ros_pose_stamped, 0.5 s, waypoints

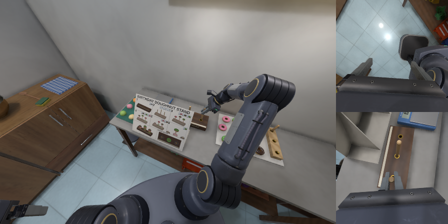R 480 -395 937, 19 46 -87, 92 -39 0, 11. L 141 401 1086, 0 0 -100, 0 -100 0, 110. Base. Camera 46 -21 1531, 63 -17 -75, -26 -96 0
right_pose: {position: {x: 0.4804, y: -0.3951, z: 0.9367}, orientation: {x: -0.804, y: -0.535, z: -0.214, w: 0.143}}
right_gripper: {position: 0.0115}
left_pose: {position: {x: 0.1411, y: 0.4008, z: 1.0862}, orientation: {x: -1.000, y: 0.000, z: 0.001, w: 0.001}}
left_gripper: {position: 0.1100}
base: {forward: 0.0000, left: 0.0000, turn_left: 0.000}

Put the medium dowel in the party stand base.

right_pose: {position: {x: 0.4801, y: -0.3950, z: 0.9073}, orientation: {x: -0.806, y: -0.531, z: -0.219, w: 0.141}}
right_gripper: {position: 0.0000}
left_pose: {position: {x: 0.1405, y: 0.4013, z: 1.0860}, orientation: {x: -1.000, y: 0.000, z: 0.001, w: 0.001}}
base: {forward: 0.0006, left: 0.0001, turn_left: 0.001}
